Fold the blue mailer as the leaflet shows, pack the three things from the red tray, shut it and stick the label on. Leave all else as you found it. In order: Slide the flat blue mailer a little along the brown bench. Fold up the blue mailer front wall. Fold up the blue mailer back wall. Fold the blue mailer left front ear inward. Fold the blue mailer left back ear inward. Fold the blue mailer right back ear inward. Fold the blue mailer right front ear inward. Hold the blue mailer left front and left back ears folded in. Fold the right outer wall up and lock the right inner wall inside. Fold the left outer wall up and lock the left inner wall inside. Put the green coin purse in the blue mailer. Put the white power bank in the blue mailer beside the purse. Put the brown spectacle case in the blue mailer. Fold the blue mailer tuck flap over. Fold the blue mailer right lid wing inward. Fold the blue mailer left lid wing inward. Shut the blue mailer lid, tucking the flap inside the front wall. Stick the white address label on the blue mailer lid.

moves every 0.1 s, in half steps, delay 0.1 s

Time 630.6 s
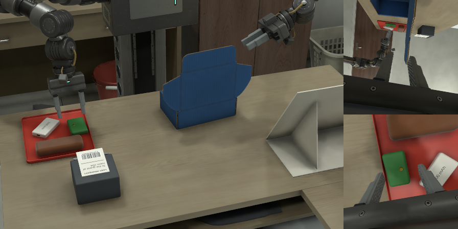C534 R419749620509597476407500464065e364666670 L557700647414539468532492406030e616683735

L501490492
R498500500
hold
hold
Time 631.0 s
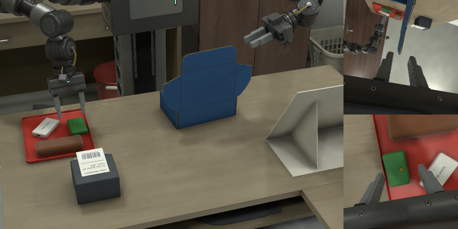C534 R418749620510597476407500464065e364666670 L559697644412531463539500408030e617687736

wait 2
R500498502 L498500502
hold
R500498502
hold
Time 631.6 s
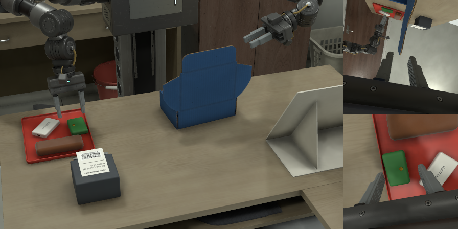C534 R418748620510597476407500464065e363666670 L558697645412531463539500408030e617688736

hold
R511524507
R522546511
R519556509
R508546503
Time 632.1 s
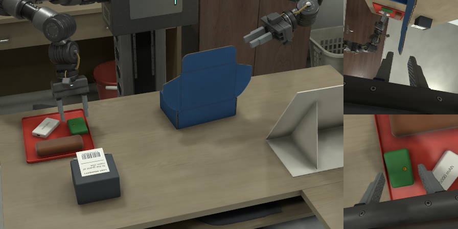C534 R421754622509597476407500464065e365667669 L558697645412531463539500408030e617688736

R502528500
R498512500
R494504497
R485502496
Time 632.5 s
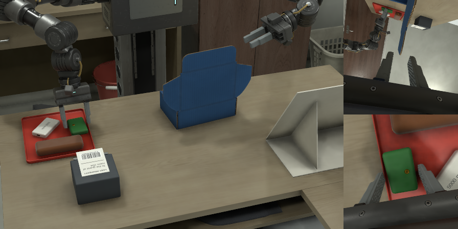C534 R421759622509597476407500464065e366671667 L558697645412531463539500408030e617687736

R483500494e487514506
R485500494e485516506
R492506497 L498500500
R496512499
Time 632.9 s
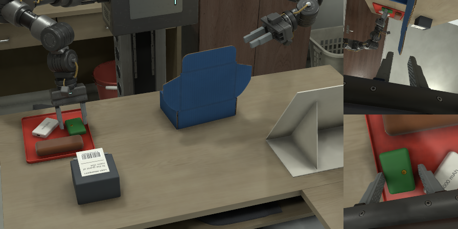C534 R418759620510597476407500464065e363673668 L558697645412531463539500408030e617687736

R500512500
hold
hold
R500498502500500500497
hold
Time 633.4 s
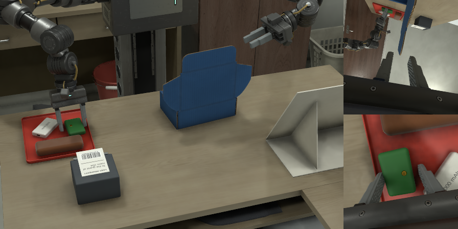C534 R418761620509597476407500464065e363674668 L558697645412531463539500408030e617688736

R500500500
R500500500500500500497
hold
R500500500500500500497
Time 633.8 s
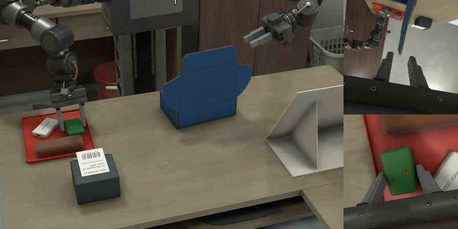C534 R418761620509597476407500464059e363674668 L558697645412531463539500408030e617688736

hold
R500500500500500500497
hold
R500500500500500500497
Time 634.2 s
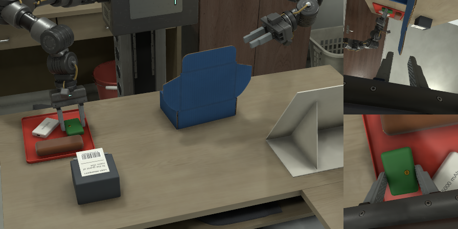C534 R418761620509597476407500464054e363674668 L558697645412531463539500408030e617688736

hold
R500500500500500500497
R500500502500500500497
R500500502500500500497
R498498500500500500497
R498486500500500500497
R500470500500500500497
